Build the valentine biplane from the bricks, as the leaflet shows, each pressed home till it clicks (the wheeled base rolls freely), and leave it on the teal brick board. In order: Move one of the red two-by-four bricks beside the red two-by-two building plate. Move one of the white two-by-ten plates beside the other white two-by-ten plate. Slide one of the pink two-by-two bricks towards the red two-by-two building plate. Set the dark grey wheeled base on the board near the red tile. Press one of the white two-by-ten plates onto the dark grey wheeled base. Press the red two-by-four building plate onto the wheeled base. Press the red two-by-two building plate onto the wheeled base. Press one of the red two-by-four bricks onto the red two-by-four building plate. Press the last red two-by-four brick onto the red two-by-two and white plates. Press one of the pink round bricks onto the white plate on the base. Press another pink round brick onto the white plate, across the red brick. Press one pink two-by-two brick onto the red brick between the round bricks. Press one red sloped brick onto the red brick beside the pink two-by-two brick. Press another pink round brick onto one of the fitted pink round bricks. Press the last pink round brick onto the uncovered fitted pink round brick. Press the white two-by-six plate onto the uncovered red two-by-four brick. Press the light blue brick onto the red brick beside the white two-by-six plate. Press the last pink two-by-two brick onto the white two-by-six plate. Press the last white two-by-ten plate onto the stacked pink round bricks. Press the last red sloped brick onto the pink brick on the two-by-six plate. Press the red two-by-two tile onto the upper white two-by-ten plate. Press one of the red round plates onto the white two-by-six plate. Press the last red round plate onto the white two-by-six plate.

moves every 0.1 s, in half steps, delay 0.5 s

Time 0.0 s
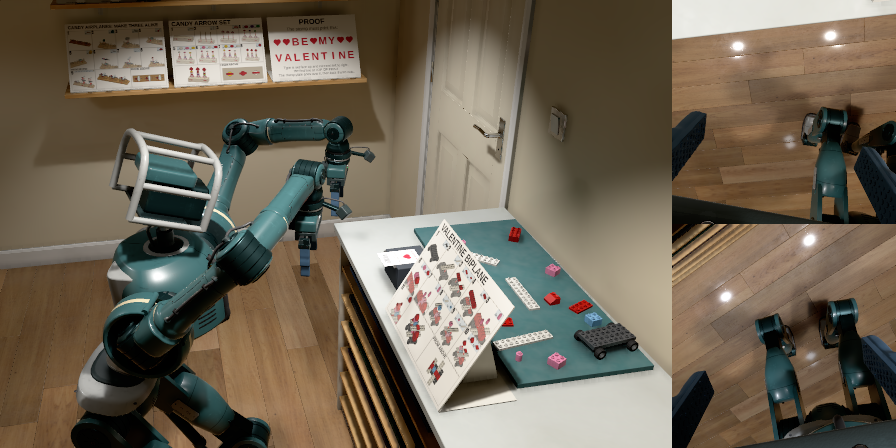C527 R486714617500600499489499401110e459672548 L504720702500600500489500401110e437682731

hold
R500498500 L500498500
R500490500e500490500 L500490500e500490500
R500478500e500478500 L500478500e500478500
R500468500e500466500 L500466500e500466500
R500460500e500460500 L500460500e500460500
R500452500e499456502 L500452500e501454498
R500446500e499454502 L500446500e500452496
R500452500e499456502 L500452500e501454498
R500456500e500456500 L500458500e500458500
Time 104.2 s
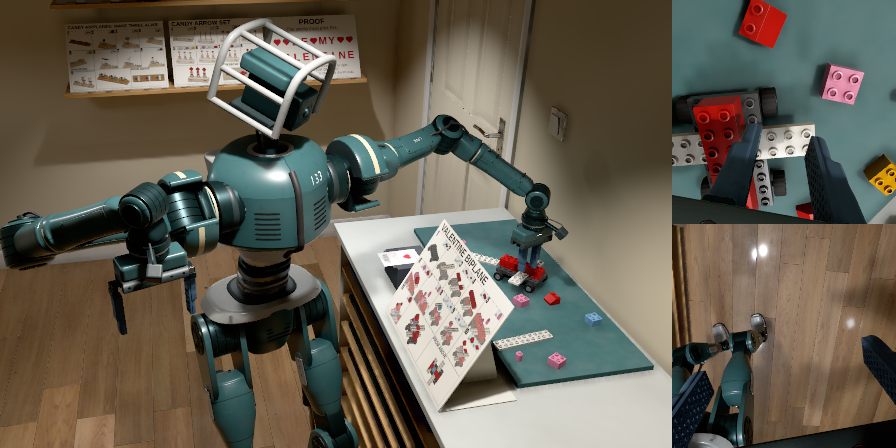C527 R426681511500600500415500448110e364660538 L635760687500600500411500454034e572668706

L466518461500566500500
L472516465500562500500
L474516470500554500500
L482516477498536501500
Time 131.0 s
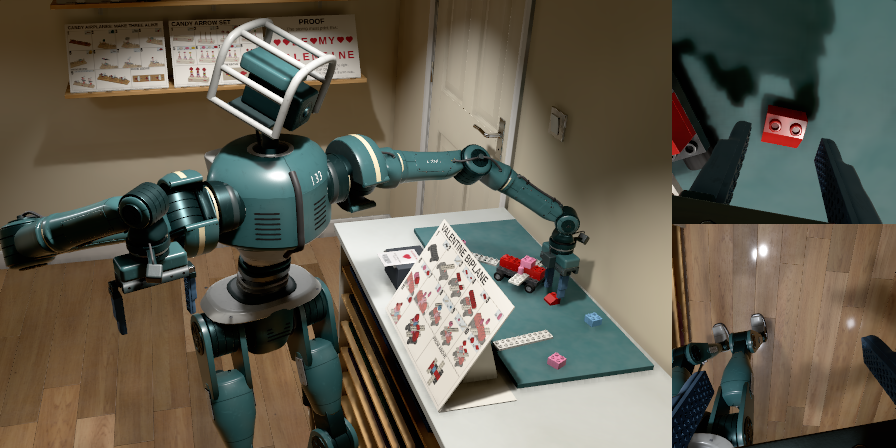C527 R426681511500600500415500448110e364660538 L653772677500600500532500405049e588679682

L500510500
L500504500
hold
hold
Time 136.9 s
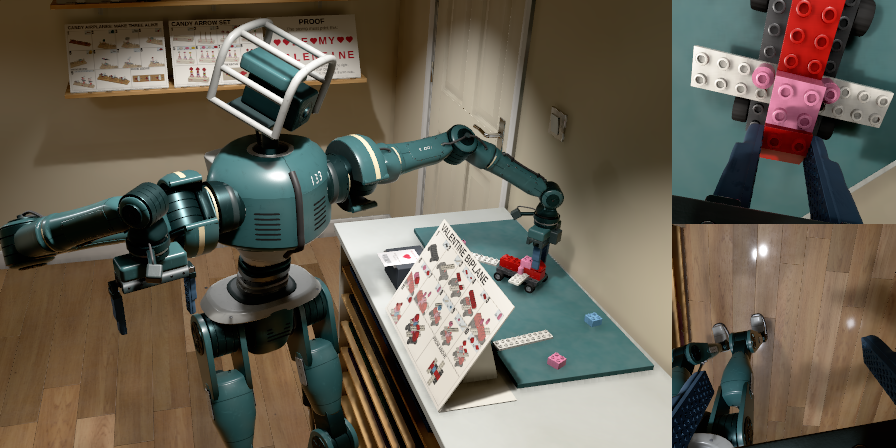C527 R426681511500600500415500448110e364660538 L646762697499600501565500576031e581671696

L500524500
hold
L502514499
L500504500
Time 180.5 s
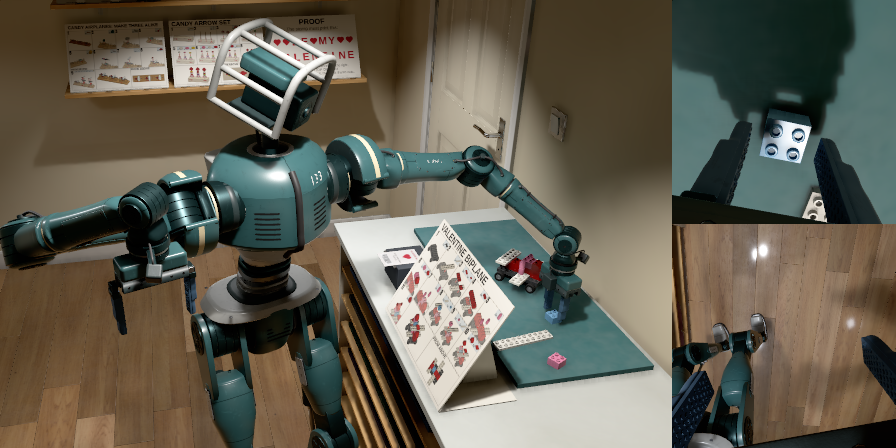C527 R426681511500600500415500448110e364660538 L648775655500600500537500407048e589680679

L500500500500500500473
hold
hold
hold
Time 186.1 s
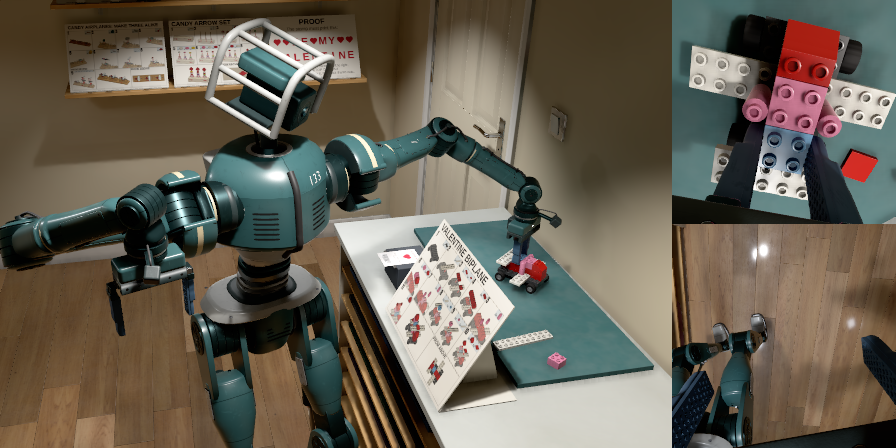C527 R425682511500600500415500448110e364659538 L635763707500600501434501425031e570671708

hold
hold
L500502500500500500510
L500502500500500500509
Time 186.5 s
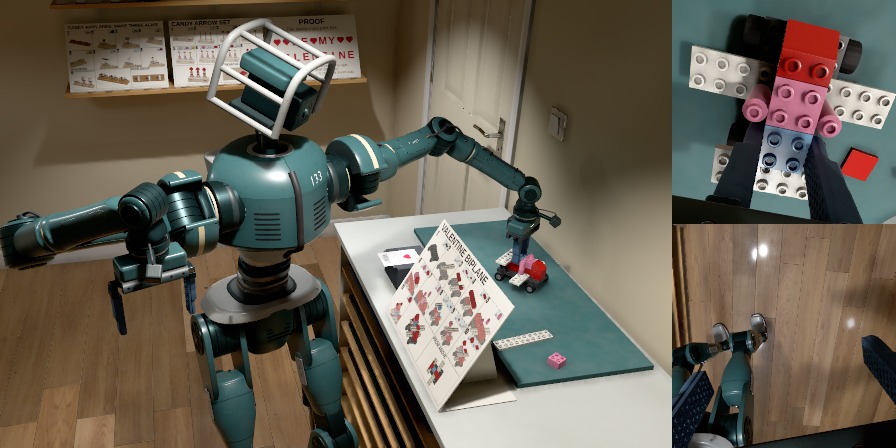C527 R425681511500600500415500448110e364659538 L635763707500600501434501425031e570671708

hold
hold
L500498500501500502509
L498486501
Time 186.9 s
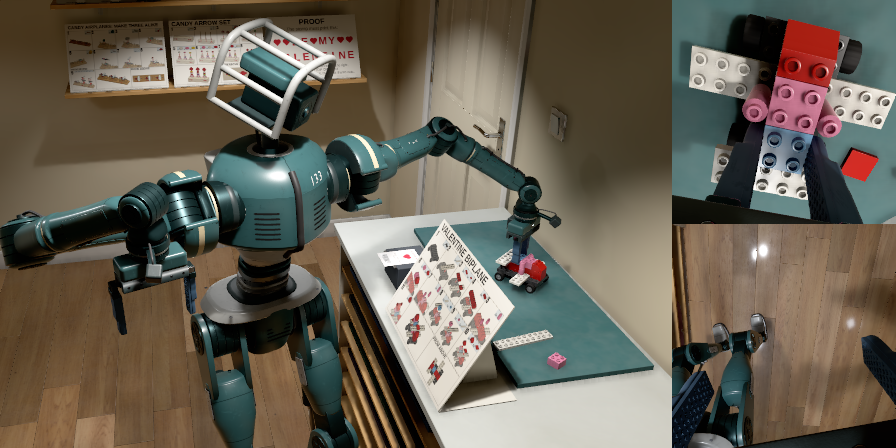C527 R426681511500600500415500448110e364659538 L635763707500600501434501425031e570671708

L496466502
L498452481
L498452450e486490511
L500470418498502501500
L502494403498504501500
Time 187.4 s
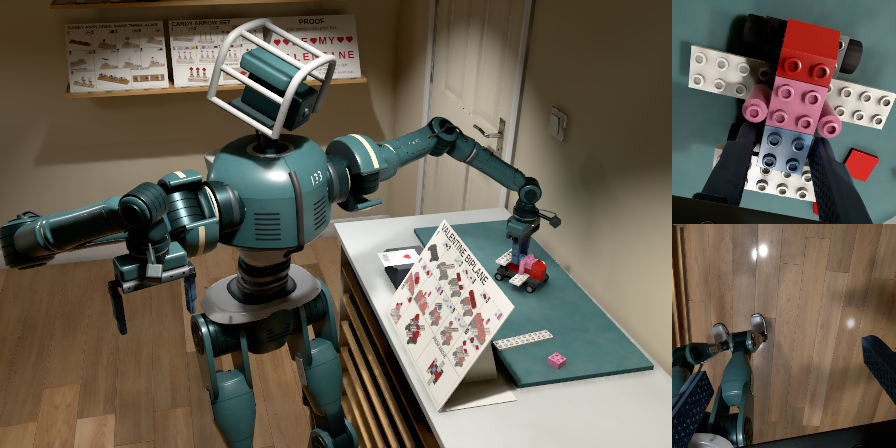C527 R426681511500600500415500448110e364659538 L635763707500600501434501425040e570671708

L504512394500506500500
L504520394500506500500
L504520394500506500500
L504520394499506498500
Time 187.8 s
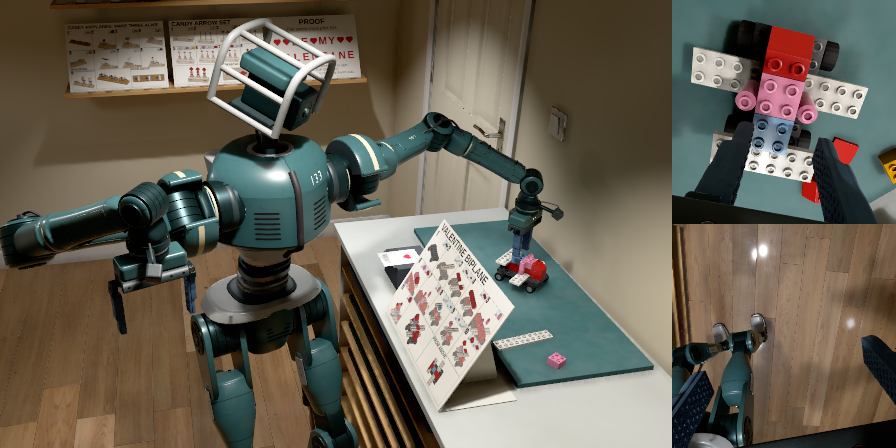C527 R425681511500600500415500448110e364659538 L634755702500600501434501425048e567668711

L504520394497506499500
L502520394498506501500
L505520395500506500500
L505520395500506500500
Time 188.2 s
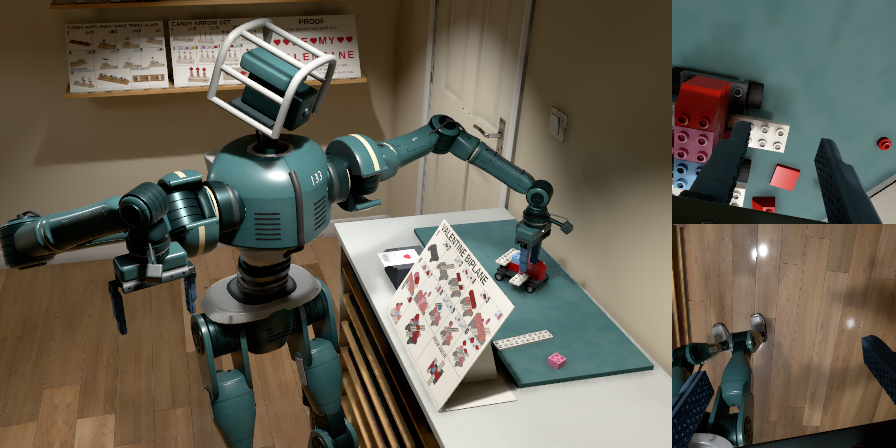C527 R426681511500600500415500448110e364659538 L635756681500600501432500427049e572669706

L505520395500508500500
L504520394500508500500
L502520394499506498500
L503520396499506498500e527516423
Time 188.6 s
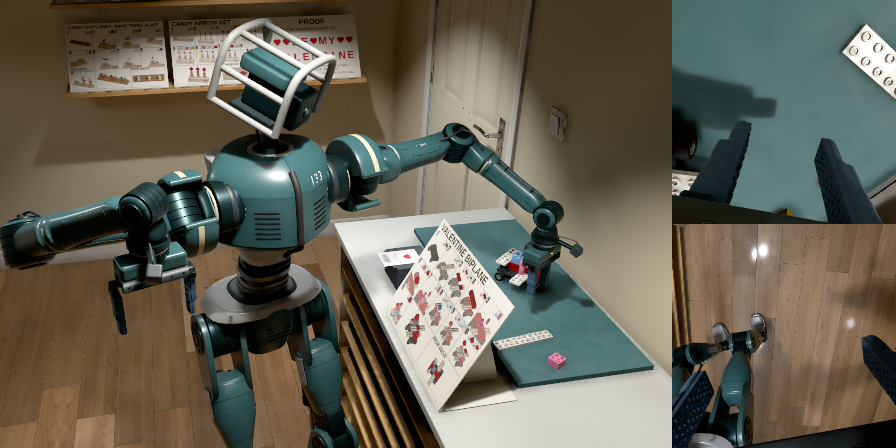C527 R426681511500600500415500448110e364659538 L636760658500600500428500430049e580671696

L504518403500506500500
L505516409500504500500
L502520430
L502520454499502498500
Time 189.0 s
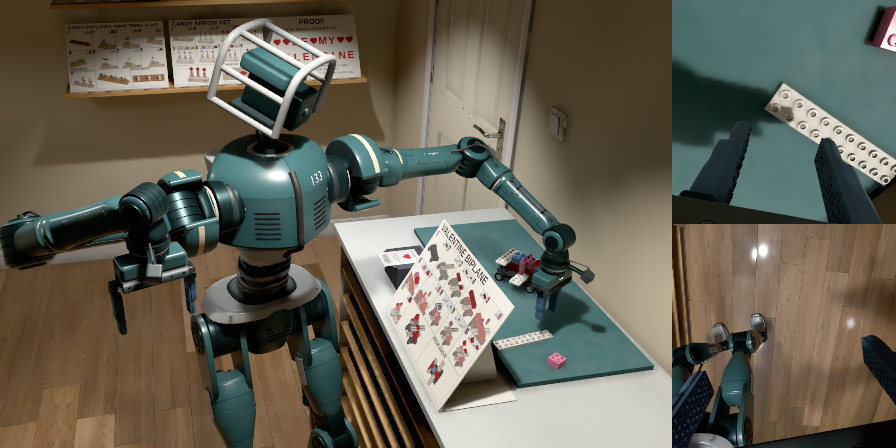C527 R426681511500600500415500448110e364659538 L637764636500600500425500434049e588676682

L502514477
hold
L499502498
hold
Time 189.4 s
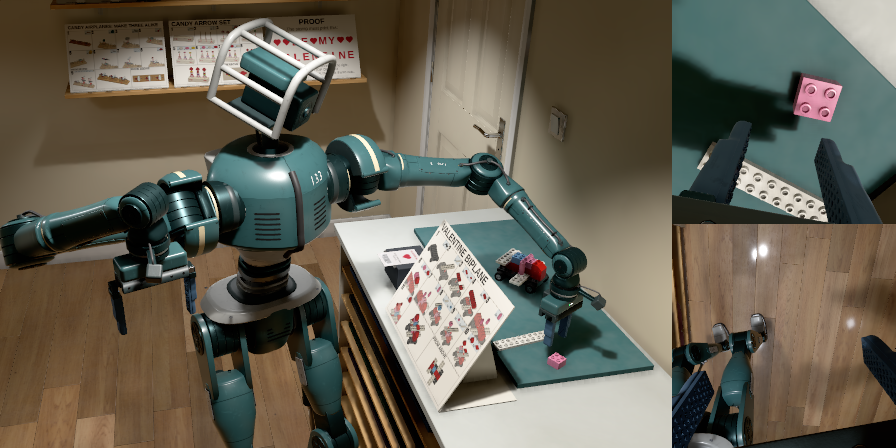C527 R426681511500600500415500448110e364659538 L637769615500600501422500437049e593680665

hold
L501506502
L502518499500498500500
L502526499
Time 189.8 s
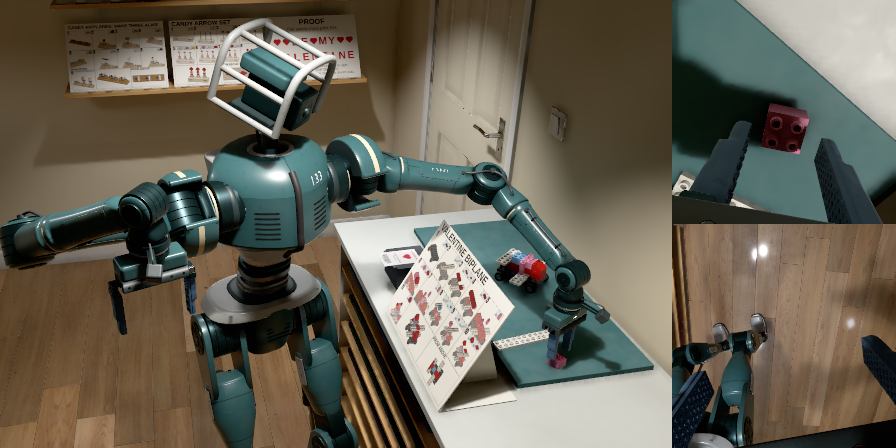C527 R426681511500600500415500448110e364659538 L638772608500600500422500438049e594682659

L500526500
L500520500
L500512500
L500506500
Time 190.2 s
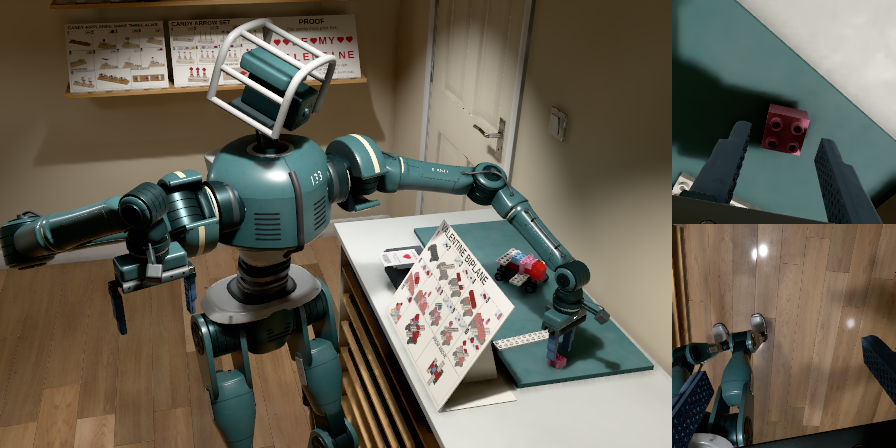C527 R426681511500600500415500448110e364659538 L638773608501600500422501437049e594682659

L500502500
hold
L500500500500500500472
hold
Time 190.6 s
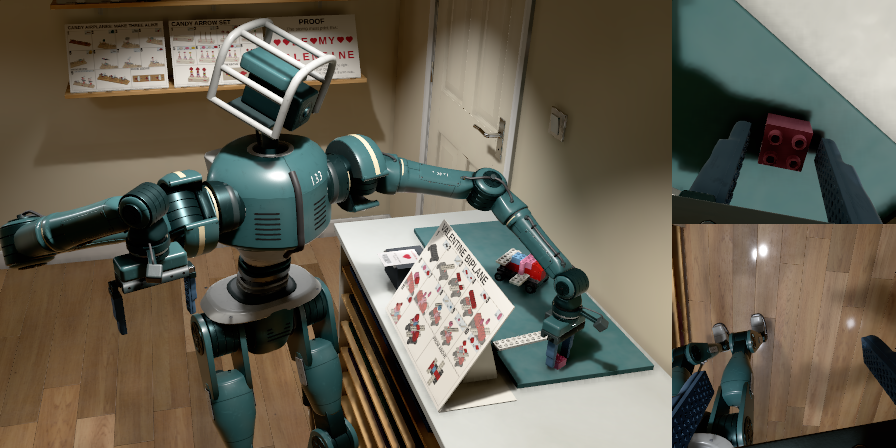C527 R426681511500600500415500448110e364659538 L638778608500600500422500437049e594685657

hold
hold
hold
hold
hold
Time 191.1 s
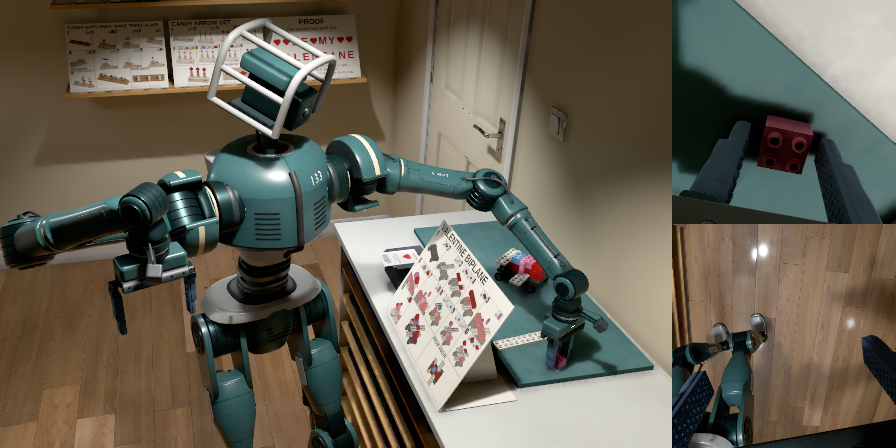C527 R426681511500600500415500448110e364659538 L638778608500600500422500437049e594685656

hold
L500480509
L498458523
L495452558
L492462588501498502500
L490470607499496503500
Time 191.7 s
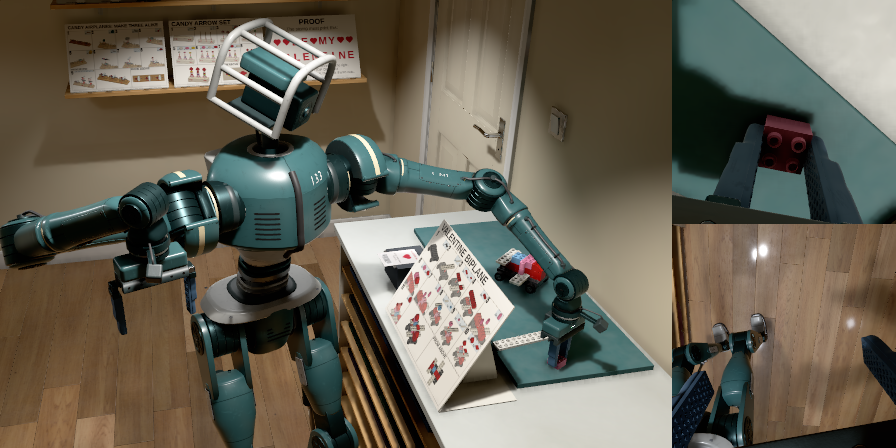C527 R426681511500600500415500448110e364659538 L638778608500600500422500437031e594685656

L489474610498494501500
L488476613500494500500
L490478612501494502500
L489478610501494502500
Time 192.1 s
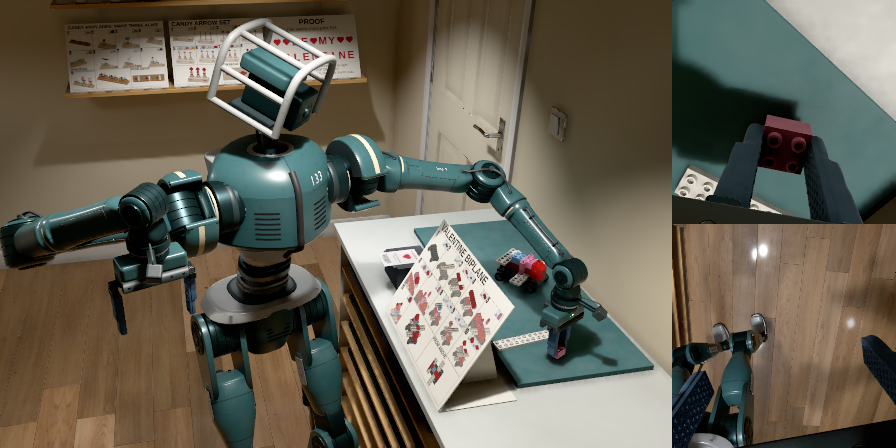C527 R426681511500600500415500448110e364659538 L637771614501600500422501437031e593681664

L489478610500494500500e458478569
L490478612500494500500e453482567
L490478612500494500500e452486561
L489478610501494502500e449488556
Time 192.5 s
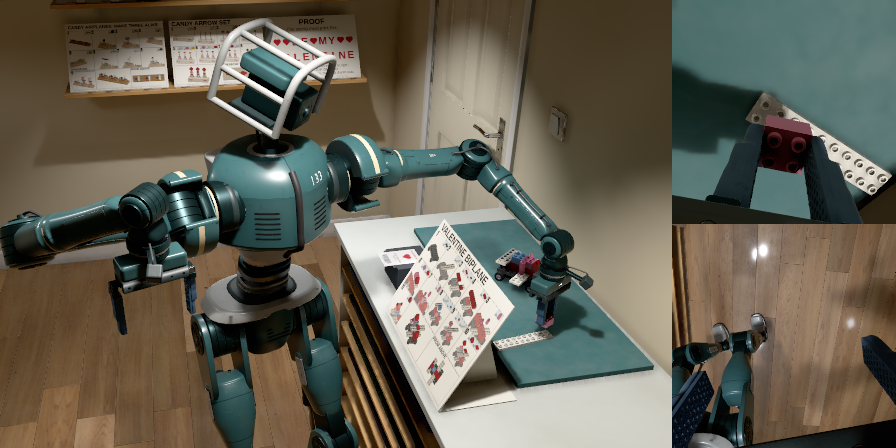C527 R426681511500600500415500448110e364659538 L635765637501600500425500434031e587675684

L488478613501494502500e452486548
L488478613500492500500
L490478612502494499500
L490478612500494500500
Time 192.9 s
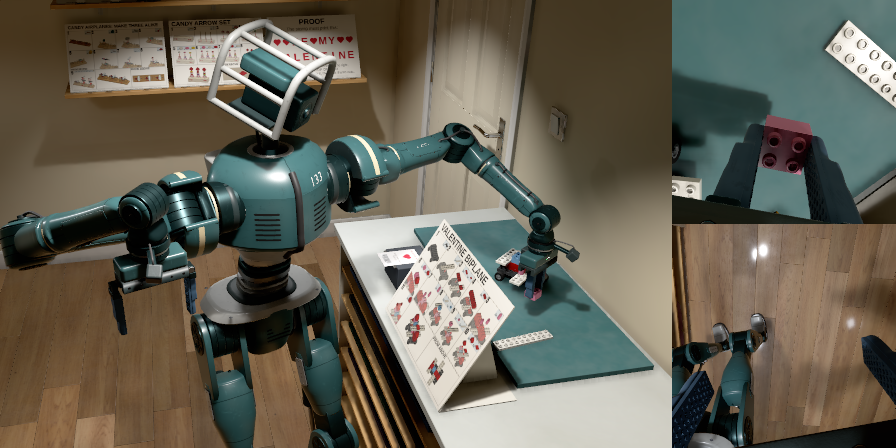C527 R426681511500600500415500448110e364660538 L633760661500600500428500431031e578670699

L491484609500494500500
L491500600
L492520584
L497534548
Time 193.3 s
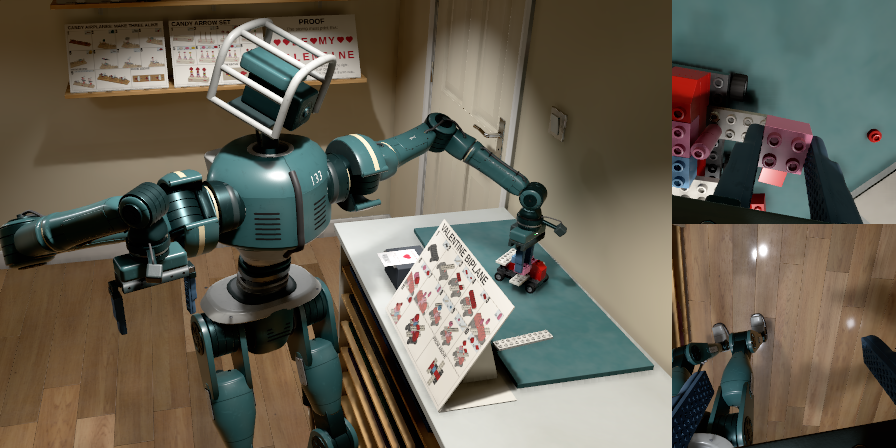C527 R426681511500600500415500448110e364659538 L630755684500600500431500427031e568667710

L499536516
L501524502
hold
hold
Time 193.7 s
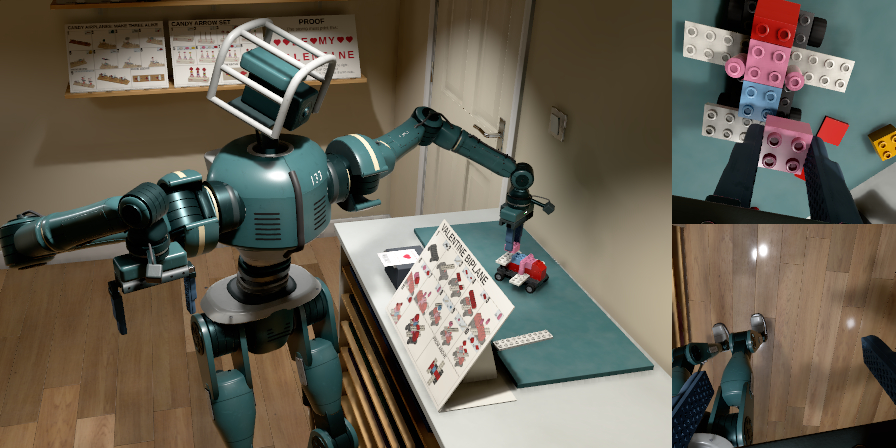C527 R426681511500600500415500448110e364659538 L628752707500600500434500425031e560666715

hold
L504500494
L506502490501498502500
L507504492
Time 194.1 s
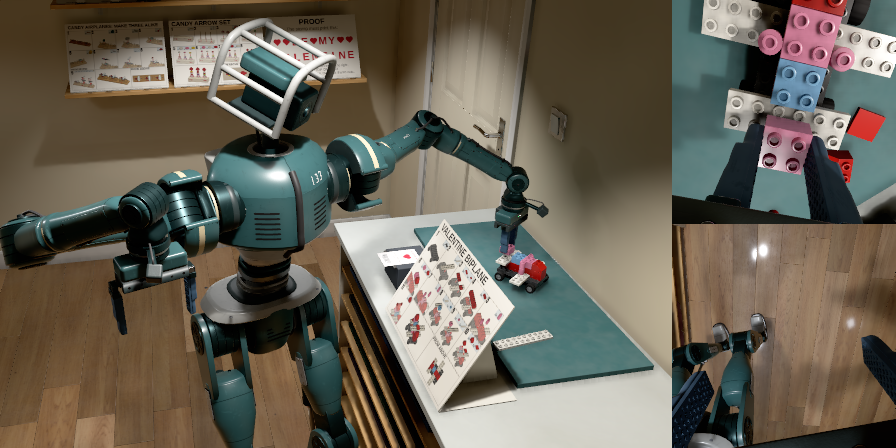C527 R426681511500600500415500448110e364659538 L627759714500600500434500425031e561669715

L505504496
L503504496500502500500
L502504499
L500504500
L500504500
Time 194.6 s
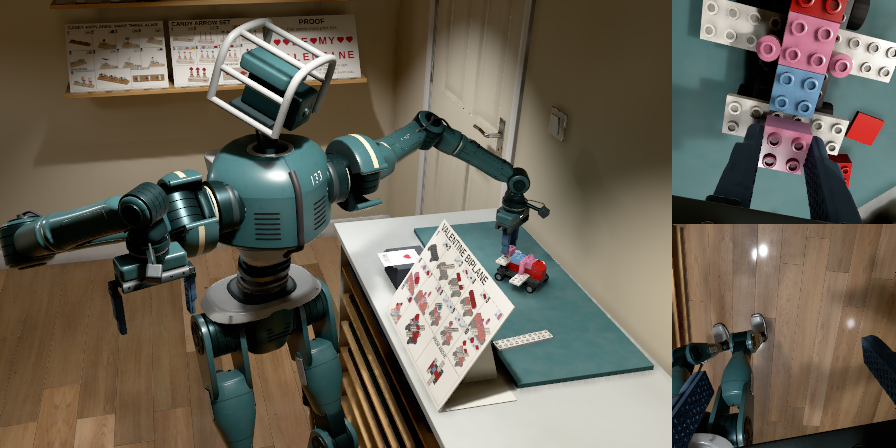C527 R426681511500600500415500448110e364659538 L628759713500600500434500425031e562669714

hold
L500502500
hold
hold
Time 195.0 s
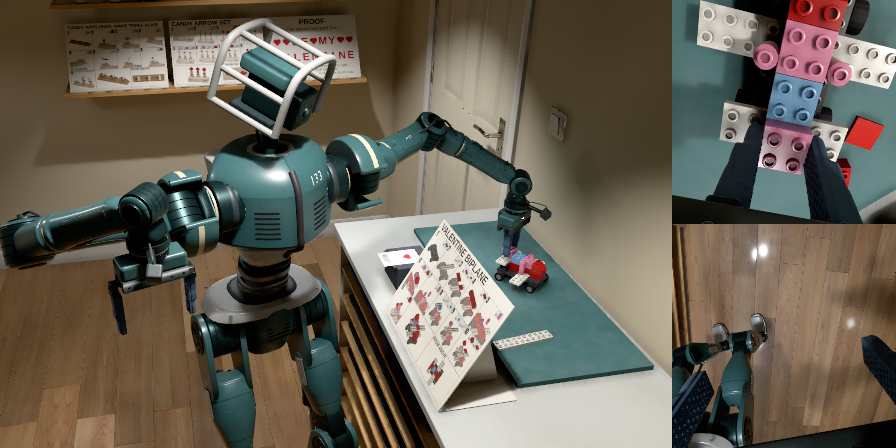C527 R426681511500600500415500448110e364659538 L629760712499600500434500425031e563669713

L500508500
L500514500
L500520500
L500524500
L499524503
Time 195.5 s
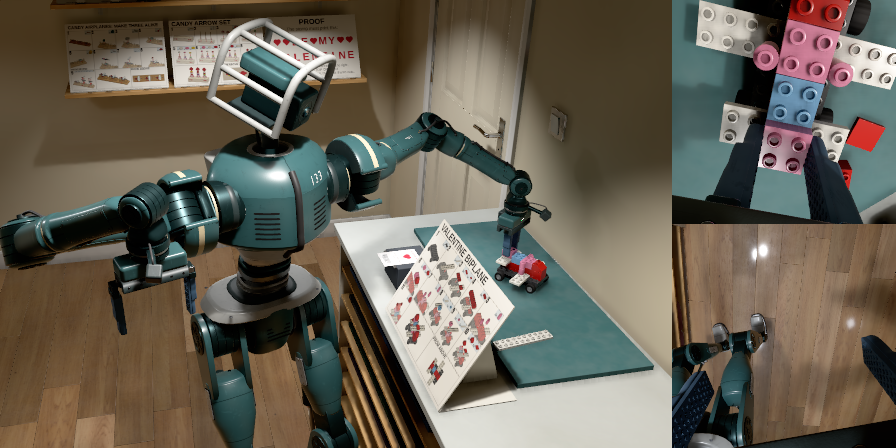C527 R426681511500600500415500448110e364659538 L629760712499600500434500425031e563669713

hold
L500514500
L498504501
L500502500
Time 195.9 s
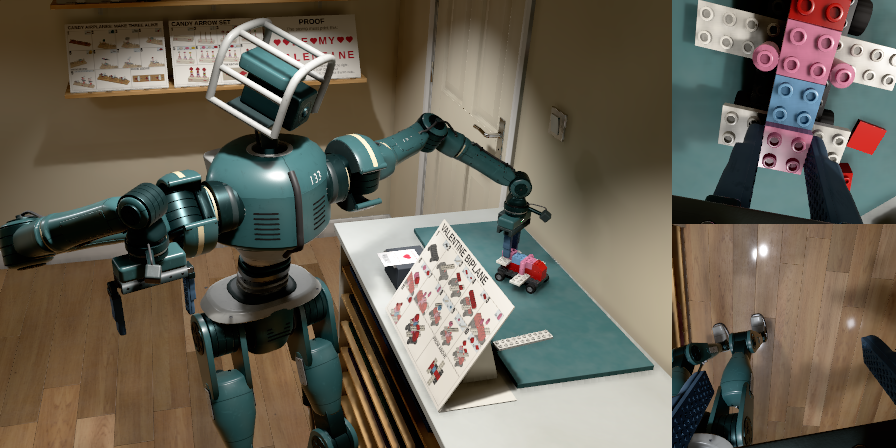C527 R425681511500600500415500448110e364659538 L629761712500600500434500425031e564670713

hold
hold
hold
hold
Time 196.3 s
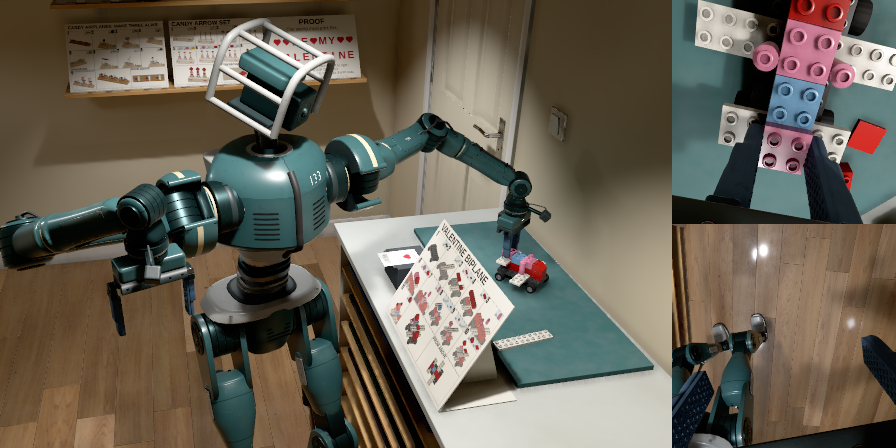C527 R425682511500600500415500448110e364659538 L629761712500600500434500425031e564670713

L499502503500500500510
L499502503500500500509
L500500500
hold
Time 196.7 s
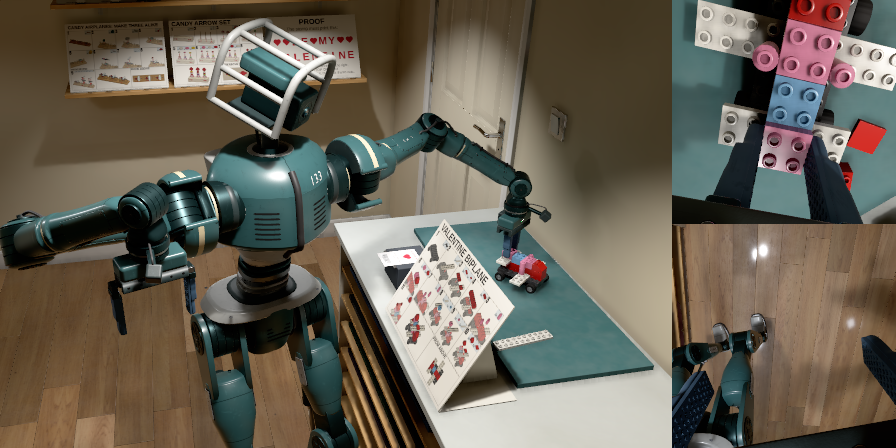C527 R426681511500600500415500448110e364659538 L629761712500600500434500425031e564670713

L500500500500500500505
L498486501
L496462502e482492513
L494450478500496500500
